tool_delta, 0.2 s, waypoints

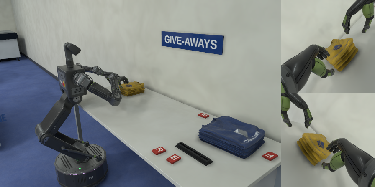R -197 690 2197, 22 90 38, 42 -44 79, 51, tips 15 14 124, 21 80 125, 4 80 125, -13 80 122, -28 83 110. L -308 695 2352, 45 89 4, -89 45 -10, 51, tips 14 -14 124, 21 -80 125, 4 -80 125, -13 -80 121, -28 -83 109. Base. Camera 828, -1 34 94, 100 3 0

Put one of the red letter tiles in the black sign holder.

R487488470510501498505t500497500i500503500m500502500r500503500l500502500 L490510471490501502505t500503500i500498500m500498500r500498500l500498500 B500500500
